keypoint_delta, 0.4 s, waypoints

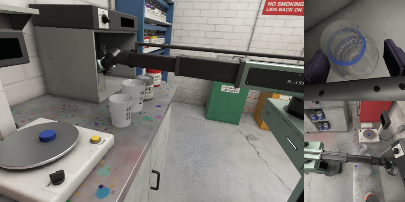R -292 223 906, -61 57 55, 67 0 74, 94. Base. Camera 343, 2 40 92, 100 -5 0

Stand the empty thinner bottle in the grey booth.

R525500478499498499500502498 B501500500
